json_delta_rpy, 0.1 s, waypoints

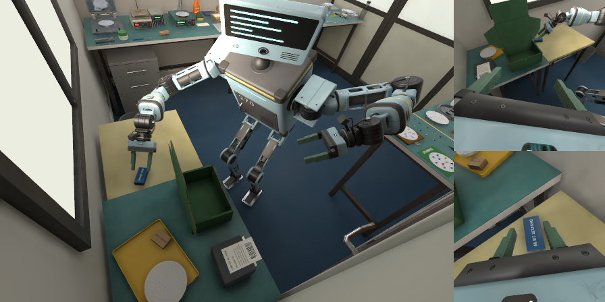R 688 -181 21, 59 48 -65, 64 -76 2, 56. L 333 347 286, 60 -64 -48, -80 -54 -28, 110. Base. Camera 914 427 828, -54 -38 -75, -65 75 9

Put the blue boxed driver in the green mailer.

{"right": {"position": {"x": 4.3, "y": 1.1, "z": -4.0}, "rotation": {"roll": 0.0, "pitch": 0.1, "yaw": -0.1}, "grip": 0.48}, "left": {"position": {"x": -0.1, "y": -0.1, "z": -0.1}, "rotation": {"roll": 0.2, "pitch": -0.1, "yaw": 0.2}}, "base": {"forward": 0.4, "left": 0.2, "turn_left": 0.0}}
